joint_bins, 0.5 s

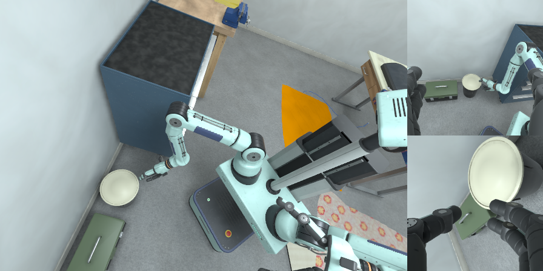R joints 40 62 -7 124 136 74 -44, 530 -448 472, 76 -11 -64, -64 3 -77, 40, tips 0 -32 177, 15 31 178, -15 31 178. L joints -53 -24 -15 115 -9 52 59, 390 49 1218, 45 -75 -48, -78 -59 19, 152, tips 0 92 177, 15 -91 178, -15 -91 178. Torso joints 322. Camera 670 -112 1732, -44 -29 -85, -82 52 25

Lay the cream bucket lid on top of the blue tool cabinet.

140 186 133 94 129 189 120 67 128 128 128 128 128 128 128 128 128 128 128 128 128 128 128 128 255 128 128 128 128 128 128 128 128 128 128
